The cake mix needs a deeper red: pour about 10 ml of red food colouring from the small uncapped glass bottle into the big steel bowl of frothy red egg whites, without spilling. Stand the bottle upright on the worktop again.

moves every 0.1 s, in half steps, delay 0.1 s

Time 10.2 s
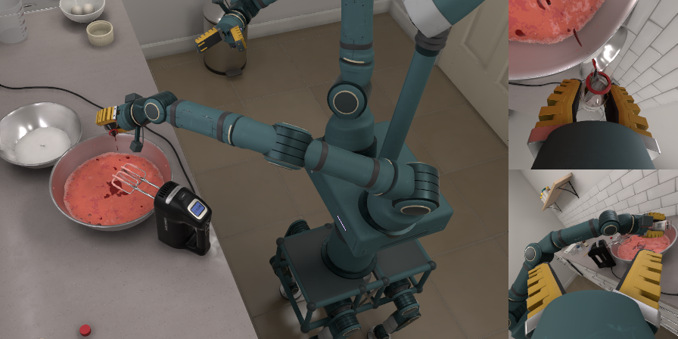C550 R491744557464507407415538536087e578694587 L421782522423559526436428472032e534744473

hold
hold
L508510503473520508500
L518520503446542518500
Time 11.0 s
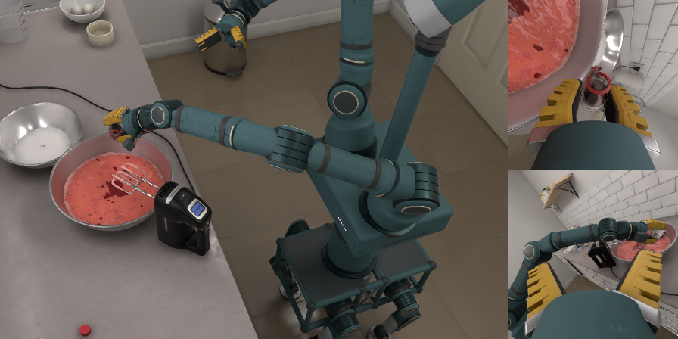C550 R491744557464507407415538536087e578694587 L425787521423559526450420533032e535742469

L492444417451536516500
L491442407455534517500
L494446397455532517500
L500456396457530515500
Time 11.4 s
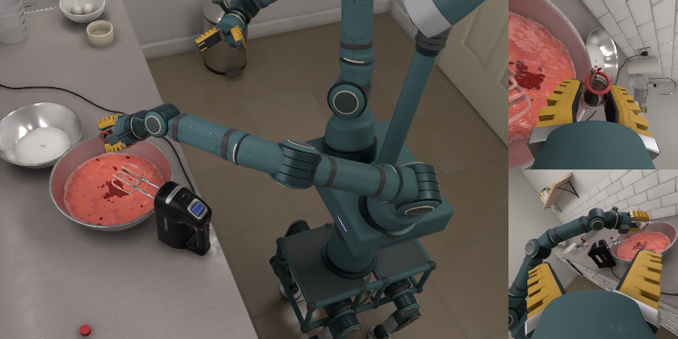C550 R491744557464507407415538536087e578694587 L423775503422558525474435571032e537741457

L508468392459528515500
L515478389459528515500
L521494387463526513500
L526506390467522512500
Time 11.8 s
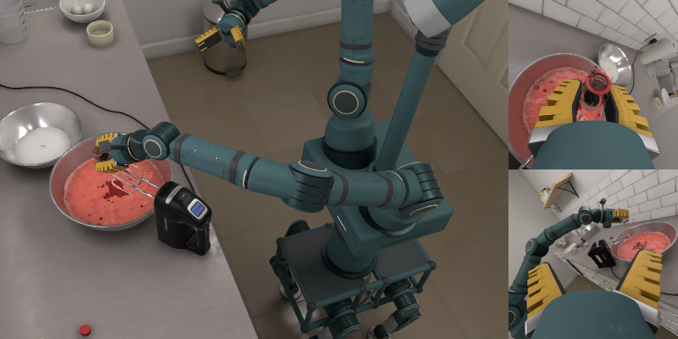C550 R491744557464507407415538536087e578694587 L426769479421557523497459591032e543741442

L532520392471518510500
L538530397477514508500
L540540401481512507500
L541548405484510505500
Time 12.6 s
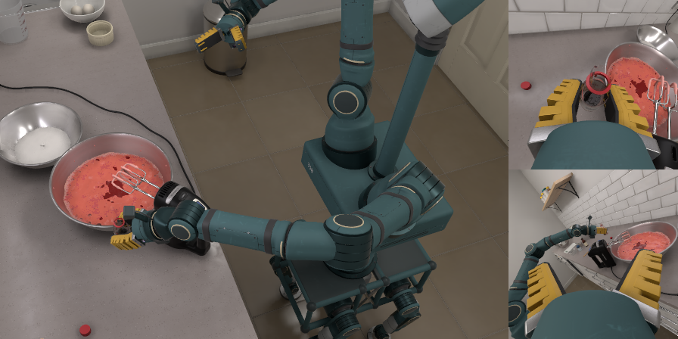C550 R491744557464507407415538536087e578694587 L442787437419555520518490598032e562746411

L529590438490506503500
L522592454492504501500
L515588465494502502500
L510578479496500502500
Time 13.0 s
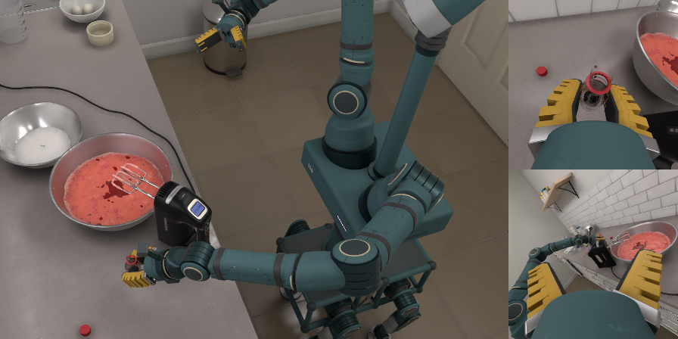C550 R491744557464507407415538536087e578694587 L448806425419555520522498598032e568756402

L507566488
L504556494498500500500
L502542496
L500528498
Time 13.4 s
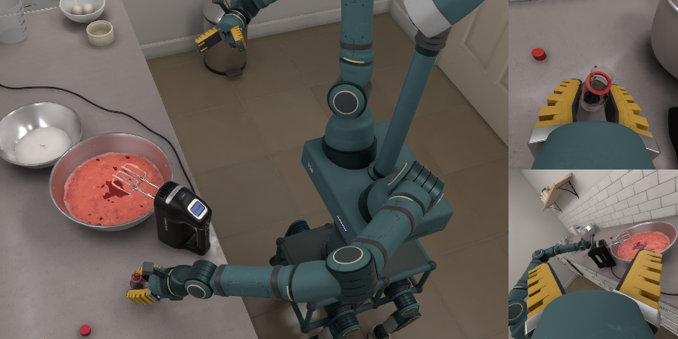C550 R491744557463507407415538536087e578694586 L449820422419555519522500598032e566761402

L500514498
hold
L500502500500500500500
hold
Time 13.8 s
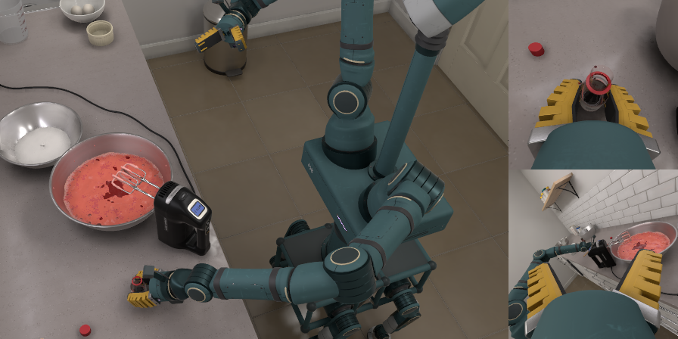C550 R491744557463507407415538536087e578694587 L449823422418555519522500598032e566762402

hold
hold
hold
hold
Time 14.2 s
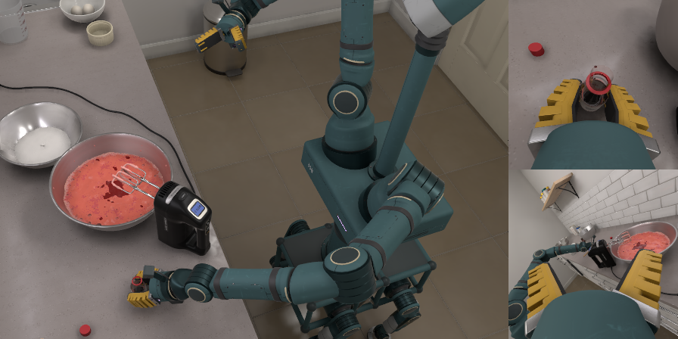C550 R491744557463507407415538536087e578694587 L449823422418555519522500598032e566762402

hold
hold
hold
hold
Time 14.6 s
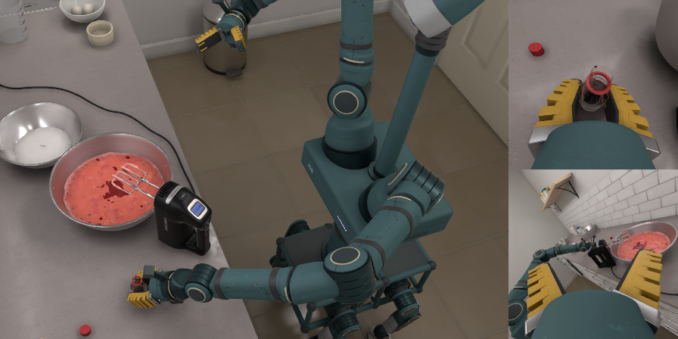C550 R491744557464507407415538536087e578694587 L449823422418555519522500598032e566762402

hold
hold
hold
hold
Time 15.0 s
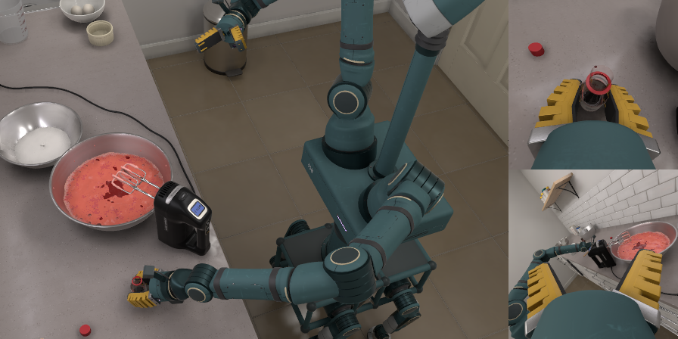C550 R491744557464507407415538536087e578694587 L449823422418555519522500598032e566762402

hold
hold
hold
L500502500500500500532
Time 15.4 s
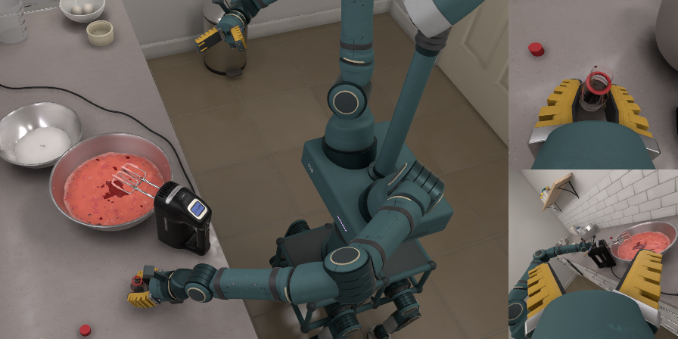C550 R491744557464507407415538536087e578694587 L449823422418555519522500598032e566762402

hold
hold
hold
L500500500
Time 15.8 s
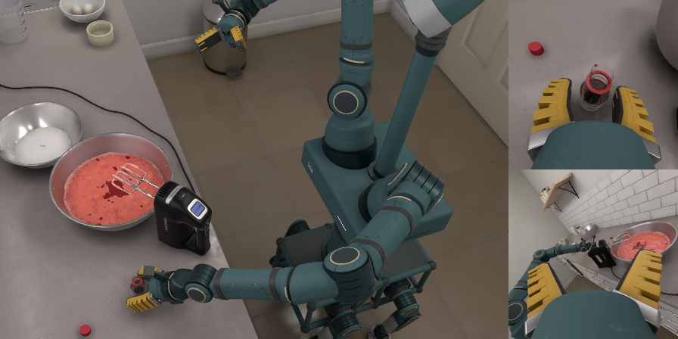C550 R491744557464507407415538536087e578694587 L449823422418555519522500598062e566762402

hold
L502498498500500500525
L518486495
L539474491
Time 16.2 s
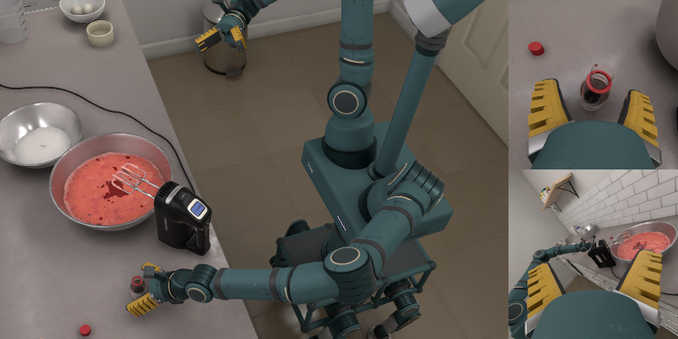C550 R491744557464507407415538536087e578694587 L450823422418555519522500598086e566762402

L555460488
L563452487
L563450489
L561452487
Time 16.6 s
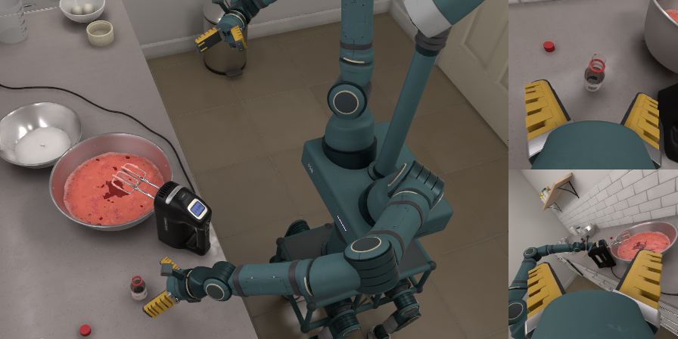C550 R491744557464507407415538536087e578694587 L461814419418554518522500598087e574750400

L551460492
L537470493
L518482497
hold
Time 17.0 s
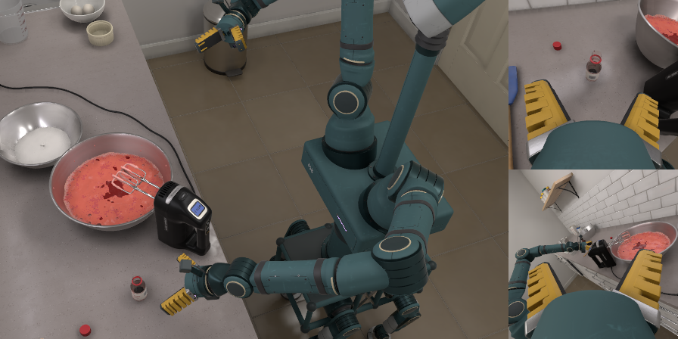C550 R491744557464507407415538536087e578694587 L471806417418555518522500598087e586743397

L500500502
hold
hold
hold
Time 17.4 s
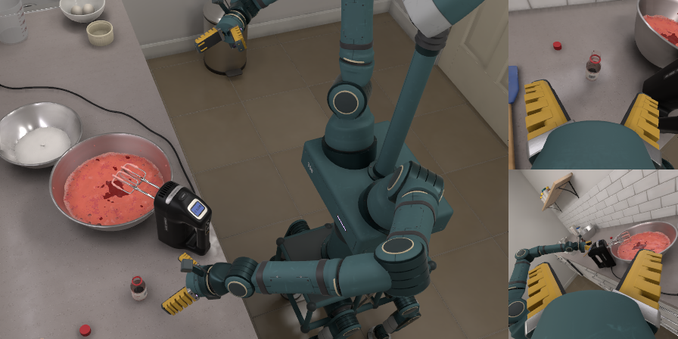C550 R491744557464507407415538536087e578694587 L471805417418555519522500598087e588744397

hold
hold
hold
hold
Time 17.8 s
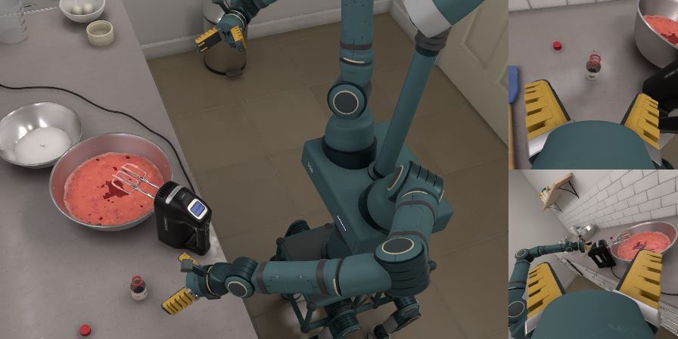C550 R491744557464507407415538536087e578694587 L471805417418555519522500598087e588744397

hold
hold
hold
hold
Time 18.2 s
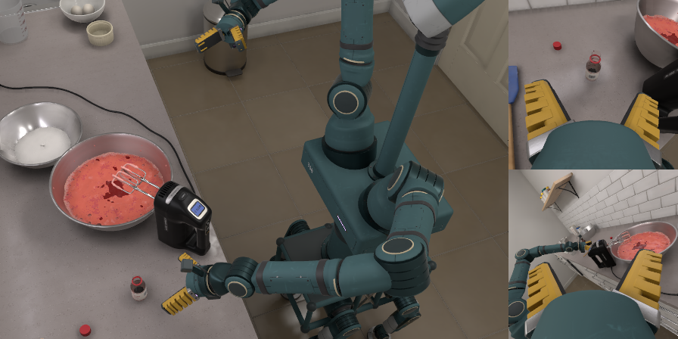C550 R491744557464507407415538536087e578694587 L471805417418555519522500598087e587744397

hold
hold
hold
hold
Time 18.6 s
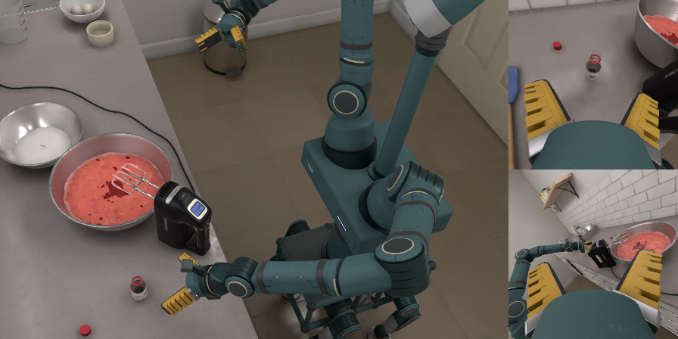C550 R491744557464507407415538536087e578694587 L471805417418555519522500598087e587744397

done
